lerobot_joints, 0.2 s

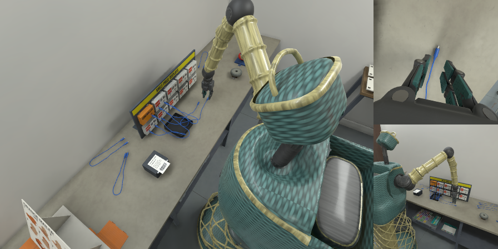R joints 136 32 -23 108 -23 -18 69, 571 -620 873, 0 -7 -100, -100 -7 0, 34. Torso joints 710. Base. Camera 147 337 1912, 33 -49 -81, -86 -51 -4
{"j1.pos": 135.5, "j2.pos": 31.8, "j3.pos": -23.1, "j4.pos": 108.0, "j5.pos": -22.6, "j6.pos": -18.2, "j7.pos": 68.8, "grip.pos": 30, "t1.pos": 709.7, "forward.pos": 0.0, "left.pos": 0.0, "turn_left.pos": 0.0}

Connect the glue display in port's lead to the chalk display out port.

{"j1.pos": 135.3, "j2.pos": 31.8, "j3.pos": -23.0, "j4.pos": 108.0, "j5.pos": -22.6, "j6.pos": -18.1, "j7.pos": 68.8, "grip.pos": 30, "t1.pos": 709.6, "forward.pos": 0.1, "left.pos": 0.0, "turn_left.pos": 0.0}
